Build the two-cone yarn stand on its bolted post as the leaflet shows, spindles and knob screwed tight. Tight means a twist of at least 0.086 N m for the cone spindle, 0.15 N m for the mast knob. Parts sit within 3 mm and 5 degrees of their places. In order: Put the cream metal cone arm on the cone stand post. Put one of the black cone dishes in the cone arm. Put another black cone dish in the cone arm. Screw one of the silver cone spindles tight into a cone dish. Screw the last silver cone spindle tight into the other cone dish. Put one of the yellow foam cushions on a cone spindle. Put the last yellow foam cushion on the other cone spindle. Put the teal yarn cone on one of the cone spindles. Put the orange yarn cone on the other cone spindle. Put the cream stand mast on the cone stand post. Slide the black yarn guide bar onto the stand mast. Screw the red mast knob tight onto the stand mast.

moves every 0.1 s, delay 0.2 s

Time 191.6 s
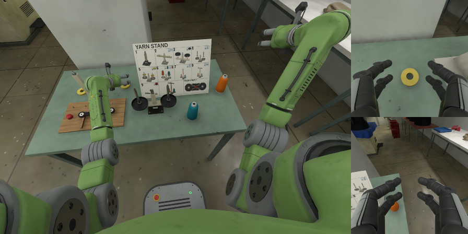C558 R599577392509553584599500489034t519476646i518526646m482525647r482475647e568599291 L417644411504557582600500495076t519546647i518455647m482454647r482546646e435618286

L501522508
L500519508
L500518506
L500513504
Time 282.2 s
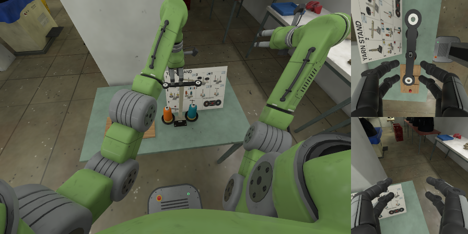C558 R599578392509553585599500490071t519457646i518544646m482544647r482456647e565595287 L499608371503600506514506401044t518530646i518470647m482471647r482529646e472574301

L452506488511481495500
L452512489510481496500
L453516490509481497500
L453520490507482497500
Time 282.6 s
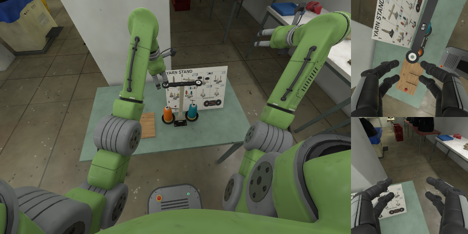C558 R599577392509553585599500490071t519457646i518544646m482544647r482456647e566594287 L477609367506596527544521413044t518530646i518470647m482470647r482529646e459589286

L453522490505482496500
L454524490504482496500
L455527490503482497500
L456529491501483498500
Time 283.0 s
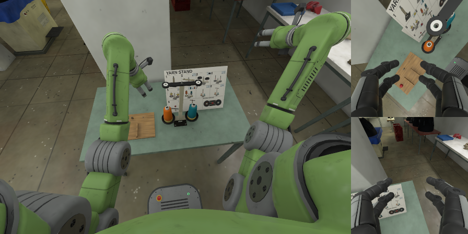C558 R599578392509553585599500490071t519457646i518544646m482544647r482456647e566594287 L459617364504593536565525428044t518530646i518470647m482470647r482529646e452598278

L457530491500483497500
L457531491498483497500
L458533491497484498500
L460534492497484497500
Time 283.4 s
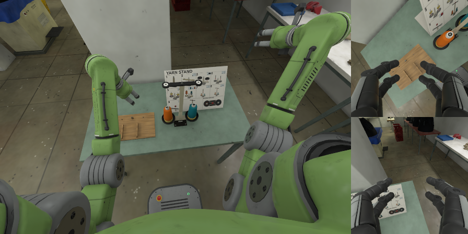C558 R599578392509553585599500490071t519457646i518544646m482544647r482456647e566594287 L440630361499593537582522448044t518530646i518470647m482470647r482529646e447607270

L460535492496484497500
L461536493494485497500
L462537493494485497500
L463538493493486497500
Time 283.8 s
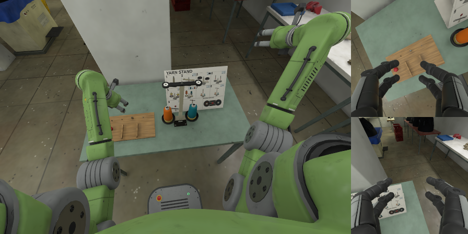C558 R599578392509553585599500490071t519457646i518544646m482544647r482456647e566594287 L423645358495595531593515467044t518530646i518470647m482470647r482530646e442611268

L464539493493486497500
L466540494493486497500
L467541494492487496500
L469541494492488496500
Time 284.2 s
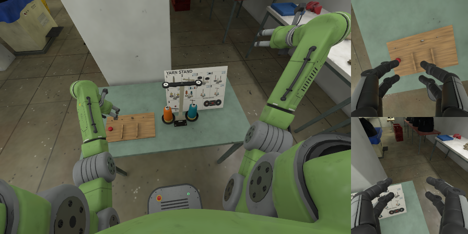C558 R599578392509553585599500490071t519457646i518544646m482544647r482456647e566594287 L405665355495598517599506490044t518530646i518470647m482470647r482530646e435614273

L471541495493488497500
L476538496494490498500
L482532497495493498500
L489525497497495499500
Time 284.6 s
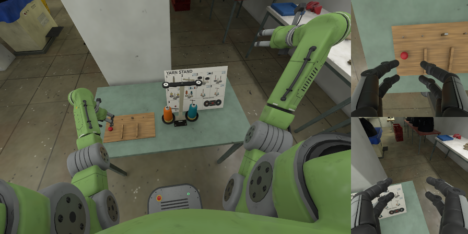C558 R599578392509553585599500490071t519457646i518544646m482544647r482456647e566594287 L394681353499600505600501505044t518530646i518470647m482470647r482530646e429614279

L494519498499497500500
L498510499
hold
hold
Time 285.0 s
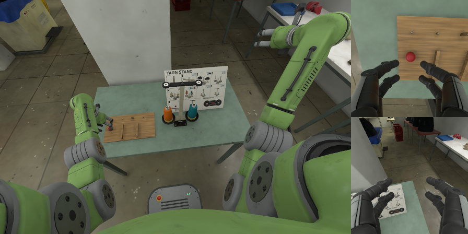C558 R599577392509553585599500490071t519457646i518544646m482544647r482456647e566594287 L389692352501600501599499512044t518530646i518470647m482470647r482530646e424615284

hold
Le500513501
L500500499
L501503499
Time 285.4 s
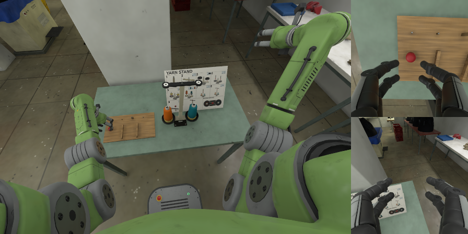C558 R599577392509553585599500489071t519457646i518544646m482544647r482456647e566594287 L389692353500600501599499512044t518530646i518470647m482470647r482530646e424615284

L501507498
L502512498
L502517499499501500500
L502519499
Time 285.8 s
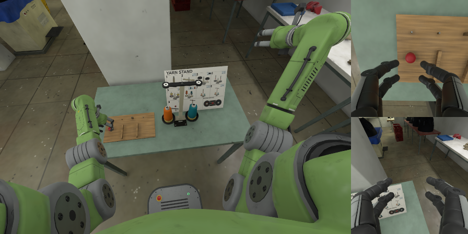C558 R599577392509553585599500489071t519457646i518544646m482544647r482456647e566594287 L390695352500600501599499511044t518530646i518470647m482470647r482530646e425617284

L501517499
L500514499500500501500
L500509499
L500505498
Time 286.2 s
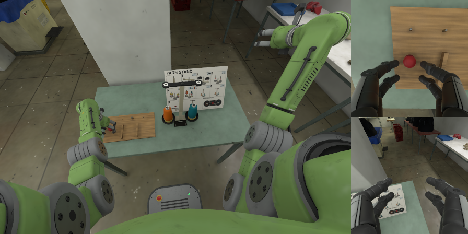C558 R599578392509553585599500490071t519457646i518544646m482544647r482456647e566594287 L390703352500600500599500511044t518530646i518470647m482470647r482530646e424618286

Le500509500
hold
Le499505501
hold
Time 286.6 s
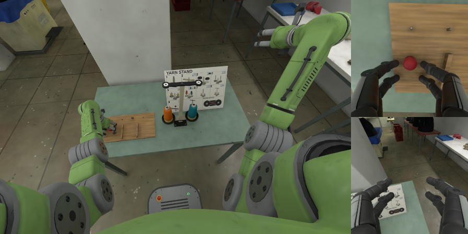C558 R599577392509553585599500489071t519457646i518544646m482544647r482456647e566594287 L390704352500600500599500511044t518530646i518470647m482470647r482530646e424619286

hold
L501499499500500499500t500495500i500506500m500506500r500495500
Lt500489500i500512500m500512500r500489500
Lt500488500i500513500m500512500r500488500
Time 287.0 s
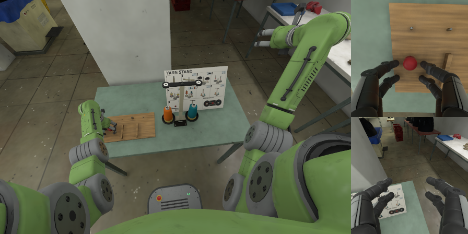C558 R599578392509553585599500489071t519457646i518544646m482544647r482456647e566594287 L390704352500600500599500511044t518530646i518470647m482470647r482529646e424620286

Lt500498500i500505499m500504499r500496500
Lt500491496i500515494m500514494r500487495
Lt500482492i500527487m500524488r500476489
Lt500476489i500532484m500529485r500471485
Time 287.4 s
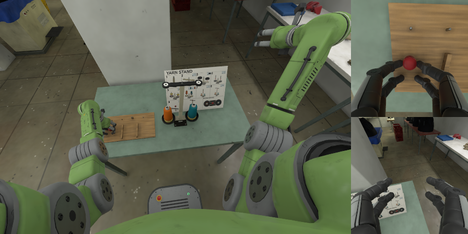C558 R599577392509553585599500489071t519457646i518544646m482544647r482456647e566594287 L390704352501600500599499511027t518522647i518479647m482482646r482519646e424620286

Lm500518491r500481490
Lt500476490i500533484m500517492r500483491
hold
hold
L500498499
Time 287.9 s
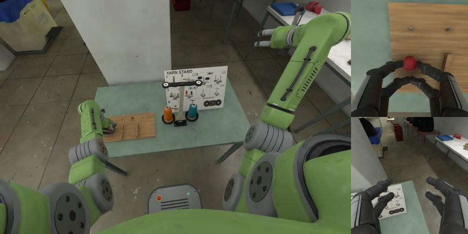C558 R599577392509553585599500489071t519457646i518544646m482544647r482456647e566594287 L390704352501600500599499511023t518519646i518481646m482496641r482506641e424620286

L500491499t501479491i500532485m500515492r500484492
L501482499i500531486m500513493r500485492e502500497
L506472499t500480492i500530487r500486493e506499495
Re501503504 L513463501500501500500t500481492i500529487m500512494
L522455503500503500500r500487493
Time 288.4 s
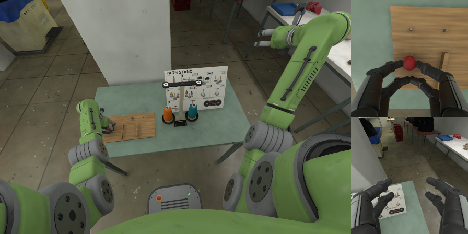C558 R599577392509553585599500489071t519457646i518544646m482544647r482456647e566594287 L391699352501600500599499511023t519519646i518480646m482496641r482506642e425620284

L529451503499503500500i500528488r500487494
L534450504499503499500
L536450505499504499500t499482493m500511495r500488494
L537451505499504499500
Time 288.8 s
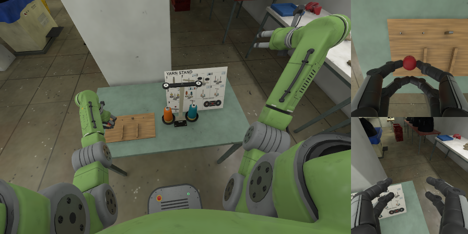C558 R599579392509553585599499489071t519457646i518544646m482544647r482456647e567597288 L399683353500600500600500508023t519519646i518480646m482496641r482506642e430617282

Re500501501 L539452505499504499500i500527488e513481504
L540453505499504499500t500482493m500510495
L541454505499504499500i501526489r500489495
L543455506499504499500
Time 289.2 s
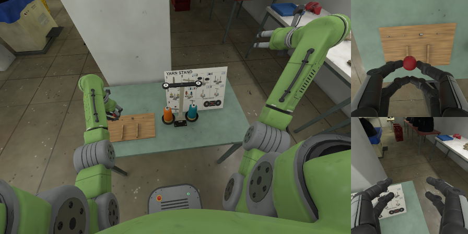C558 R599579392509553585599500489071t519457646i518544646m482544647r482456647e566597288 L415662355500600501600500502023t518519646i518481646m482495641r482507642e436610281

L544456506499505499500
L545457506499505499500t500483494i501525490m500509496r500490495
L546459505499505500500
L547460505500505500500m500508496e518476513
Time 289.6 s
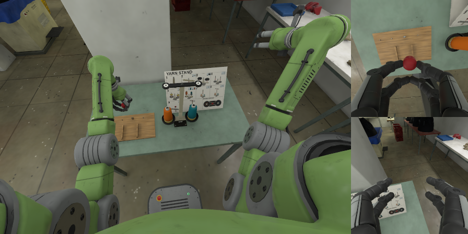C558 R599579392509553585599500489071t519457646i518544646m482544647r482456647e566597288 L433643358500600500600500495023t518519646i518481646m482495641r482507642e442599283

L549462506500505499500t500484494i501524491r500491496
L549464507500505499500t500485494i501523491m500507497r500492496
L550465506500505499500i501522492m500506497r500493497e521475516
L551468506500505499500t500486494i501521492m500505497
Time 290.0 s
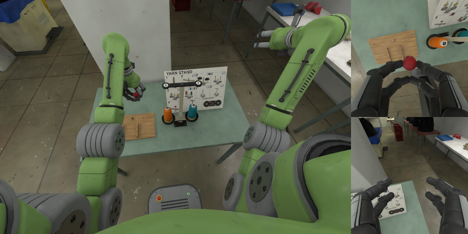C558 R599579392509553585599500489071t519457646i518544646m482544647r482456647e566597288 L453626361499600500599501488023t518519646i518480646m482495642r482507642e450587287

L553471507500505500500r500494497
L555475507500506500500t500486495i501520492m500505498
L554479506500506499500
L552485506501505499500t500485494i501522491m500507497r500493496e527489517
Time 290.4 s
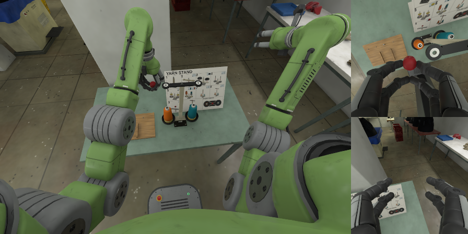C558 R599579392509553585599500489071t519457646i518544646m482544647r482456647e566597288 L476612364499600499598501480023t518519646i518480647m482495642r482507642e460575293

L547492505501505499500e526495515
L538500504501504499500e522500513
Re499498500 L529506503501503499500
L516512501501502499500
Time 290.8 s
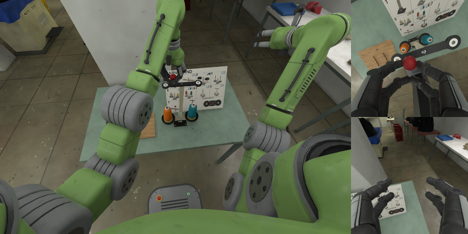C558 R599578392509553585599500489071t519457646i518544646m482544647r482456647e566596288 L499605366499600499596501472023t518519646i518480647m482495642r482507642e472568299

L504512500
L499508499
hold
hold
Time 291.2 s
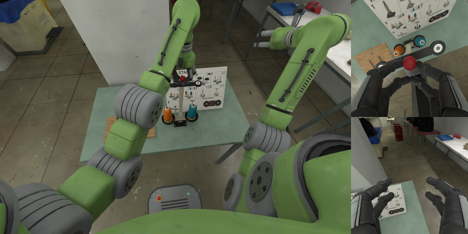C558 R599579392509553585599500489071t519457646i518544646m482544647r482456647e566596287 L508610367499600499595500469023t518519646i518480647m482495642r482507642e476571301

hold
L498500498
L497500497
L497501498
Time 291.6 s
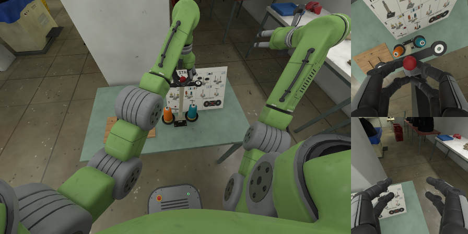C558 R599579392509553585599500490071t519457646i518544646m482544647r482456647e566596287 L508610368500600500595500469023t518519646i518480647m482495642r482507642e477571301

L498503498
L498504498
L499504498
L499504499
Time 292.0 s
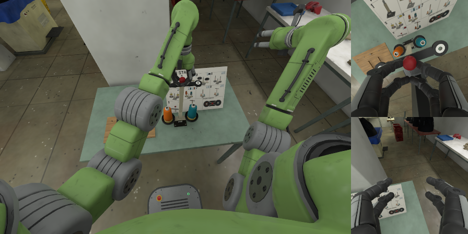C558 R599579392509553585599500490071t519457646i518544646m482544647r482456647e566596287 L507611367500600500595500469023t518519646i518480647m482495642r482507642e476572301

L499503498
L499503498
L499503498
hold
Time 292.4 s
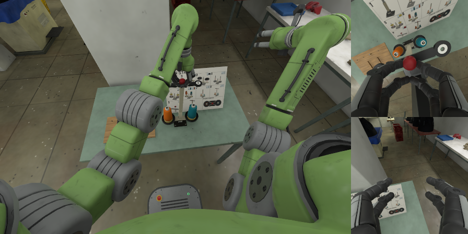C558 R599579392509553585599500490071t519457646i518544646m482544647r482456647e566596287 L507613367500600500595500469023t518519646i518480647m482495642r482507642e476574300

hold
L499500499
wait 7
L495500500500525500500
L492500502500549500500
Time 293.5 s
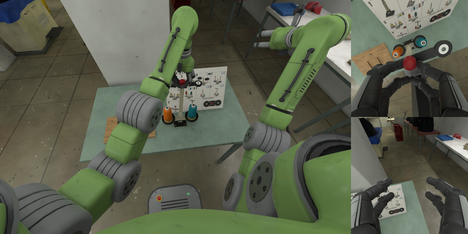C558 R599579392509553585599500490071t519457646i518544646m482544647r482456647e566596287 L507614368500600500595500469023t518519646i518480647m482495642r482507642e476575301

L491501504500558500500e498505508
L493500506500559500500e499501507
L495500507500560500500e500498508
L498500507500560500500e501497508
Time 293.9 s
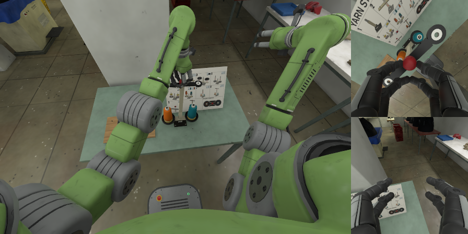C558 R599578392509553585599500489071t519457646i518544646m482544647r482456647e566596288 L505614369500600500563500422023t518519646i518480647m482495642r482507642e475577302

L499500507500559500500e502496508
L501500507500559500500e503497507
L503500506500559500500e504497507
L505500505500560500500e505498506
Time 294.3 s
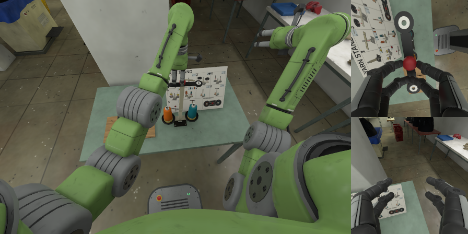C558 R599578392509553585599500489071t519457646i518544646m482544647r482456647e566596287 L504614373500600500468500405023t518519646i518480647m482495642r482507642e476574306

Re501499502 L506500504501560500500e505500506
Re500498501 L507500502501560500500e506502505
Re500498500 L508500500501560500500e506502504
L508500498500559500500e506500501
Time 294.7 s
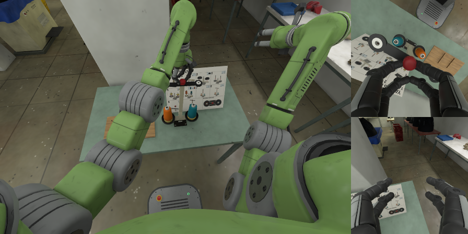C558 R599577392509553585599500490071t519457646i518544646m482544647r482456647e566595287 L507613376500600500406500466023t518519646i518480647m482495642r482507642e478573308

L508500496500559500500e505500499
L507500494500559500500e504501497
L506500492501559500500e503503496
L505500491500560500500e502504495
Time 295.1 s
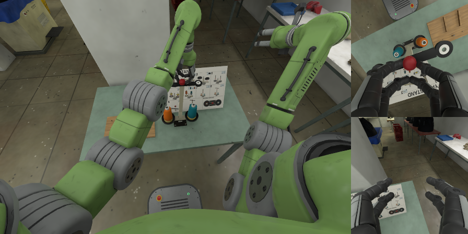C558 R599578392509553585599500489071t519457646i518544646m482544647r482456647e566595287 L511613376500600500409500542023t518519646i518480647m482495642r482507642e480573308

L503500490500560500500e501504495
L501500489500559499500e500504494
L499500489500559500500e498504494
L496501489500559500500e498503495
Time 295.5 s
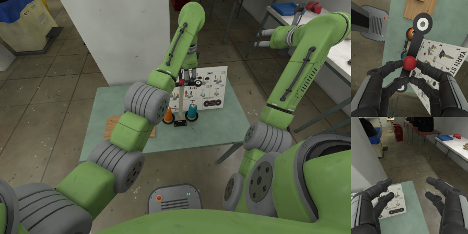C558 R599578392509553585599500489071t519457646i518544646m482544647r482456647e566595287 L513614373500600501476499597023t518519646i518480647m482495642r482507642e480574306

Re500500501 L495501490500559500500e497502495
L493501491500560500500e496505497
L491500493499560500500
L491500495499555500500
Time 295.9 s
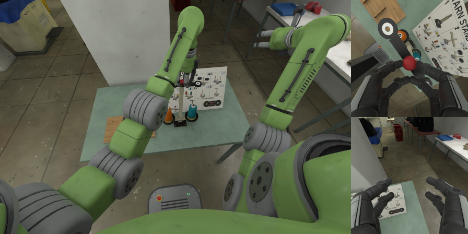C558 R599579392509553585599500489071t519457646i518544646m482544647r482456647e566596287 L512615369500600501569499573023t518519646i518480647m482495642r482507642e479577302

L494501497500534500500
L497500498500512500500
hold
hold
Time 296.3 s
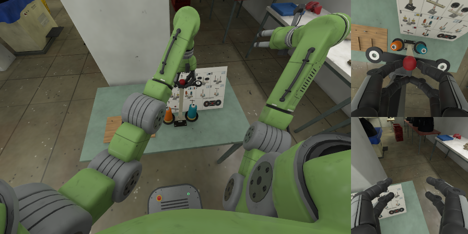C558 R599578392509553585599500490071t519457646i518544646m482544647r482456647e566596287 L510614367500600500598500519023t518519646i518480646m482495642r482507642e478579302

Lt500488496i501517494m500505498r500494498
Lt500496498i500506498m500502499r500498499
L499500498500499500500t500501500i500499500m500499500r500501500
Lt500501500i500499500r500501500
L499500499500499500500t500502500i500499500m500498500r500502500
L499500499500497500500t500502500i500498500m500498500r500502500
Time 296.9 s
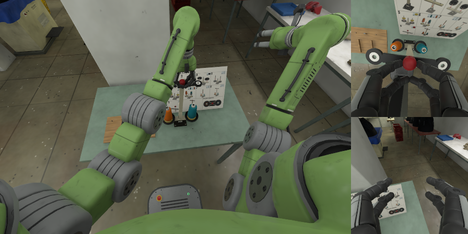C558 R599578392509553585599500489071t519457646i518544646m482544647r482456647e566596287 L509614367500600500599500517026t518520646i518479647m482494642r482508642e478579302

L500499499500489500500t500506500i500495500m500491501r500508501
L502499499500479500500t500508500i500493500m500483503r500515503
L505498500500464499500t500505500i500495500m500483504r500515503
L506498502500450500500m500488503r500511502
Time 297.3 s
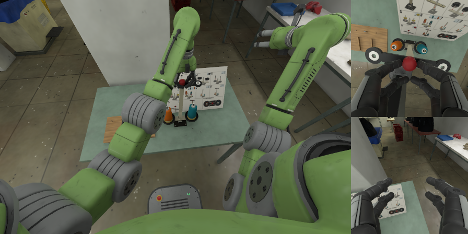C558 R599578392509553585599500490071t519457646i518544646m482544647r482456647e566596287 L510615367500600500597500524032t518524646i518476647m482491642r482511643e478579302

L505499504500444500500m500493502r500506502
L503499506501443500500r500504501e503491505
L501499507501443500500e503497507
L500499507501443500500m500499500e502497508
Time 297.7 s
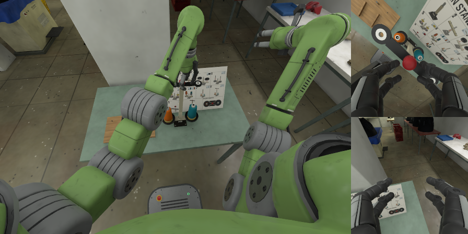C558 R599578392509553585599500489071t519457646i518544646m482544647r482456647e566596287 L513615369500600499551500586042t518529646i518471647m482473646r482527646e479573303

L498499507501443500500e501496507
L497499506501443500500e500498507
L495499506500443499500e499499506
L493499505500443499500e498498506
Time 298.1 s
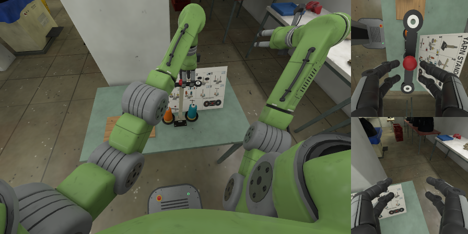C558 R599578392509553585599500489071t519457646i518544646m482544647r482456647e566596287 L513615373500600500479500598042t518529646i518471647m482472647r482528647e480571305

L492499504500443500500e498498505
L491500502500443500500e497500503
L490499500501443500500e496501501
L490499498500443500500e496502500
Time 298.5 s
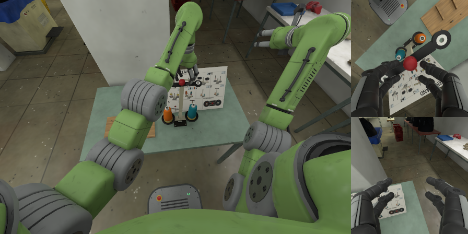C558 R599578392509553585599500489071t519457646i518544646m482544647r482456647e566596287 L511614376500600500412500547042t518529646i518471647m482472647r482528647e479571307

L490500496500443500500e496503500
L491499494500443500500e496502498
L492499492500442500500e496502497
L493499492500443500500e496503496
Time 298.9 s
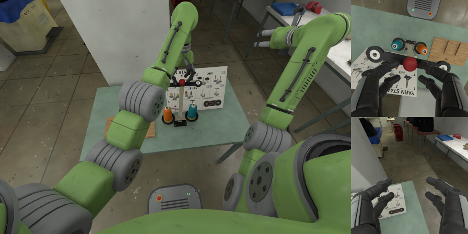C558 R599578392509553585599500490071t519457646i518544646m482544647r482456647e566595287 L507614376499600500411500455042t518529646i518471647m482472647r482528647e477572306

L494500491500443500500e497503496
L496499490500443500500e498503495
L498499489500443500500e499503496
L501499490500443500500e500502495
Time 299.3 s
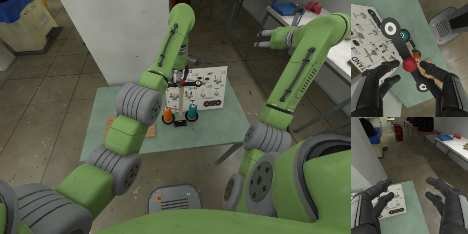C558 R599578392509553585599500490071t519457646i518544646m482544647r482456647e566596287 L504615373499600500477500403042t518529646i518471647m482472647r482528647e475574304

L502500490500442500500e501502497
L504499491500442500500e501502497
L505499492500443500500e502500498
Re500500501 L506499494500447500500e502495498
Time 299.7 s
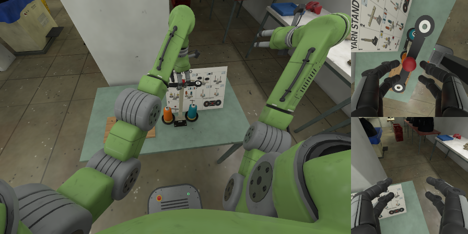C558 R599578392509553585599500490071t519457646i518544646m482544647r482456647e566596287 L505615369499600500559500419042t518529646i518471647m482472647r482528647e475575301

L503500496500467500500
L500500498500488500500
L499500498
hold
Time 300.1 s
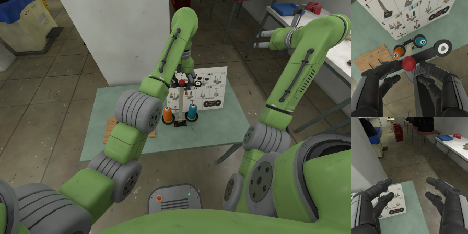C558 R599579392509553585599500489071t519457646i518544646m482544647r482456647e566596287 L507615368500600500594500467042t518529646i518471647m482472647r482528647e476574300

Lt500498500i500503500m500503500r500497500
L498498498t500492500i500509500m500509500r500492500
L498496498t500489500i500512500m500512500r500488500
L498497498t500497500i500502499m500502499r500498499
Lt500495498i500510496m500509497r500490497
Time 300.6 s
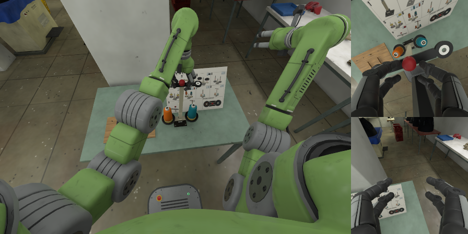C558 R599579392509553585599500490071t519457646i518544646m482544647r482456647e566596287 L507615367499600499595500468036t518526646i518474647m482475647r482526647e476574300

Lt500486494i500523490m500520491r500480491
Lt500477490i500533484m500530485r500470485
Lm500523488r500477488
Lt500476490i500532485m500517492r500483492
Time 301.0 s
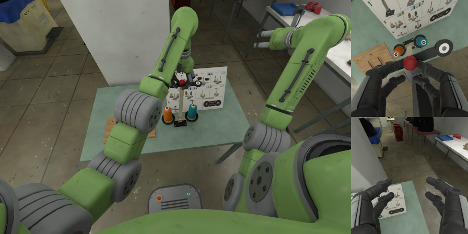C558 R599579392509553585599500490071t519457646i518544646m482544647r482456647e566596287 L507615367499600499595500468024t518521646i518481646m482493641r482507641e476573300

hold
Lm500517491
hold
L498499499500504499500t500479491i500532485m500516492r500484492
L495499500500524499500
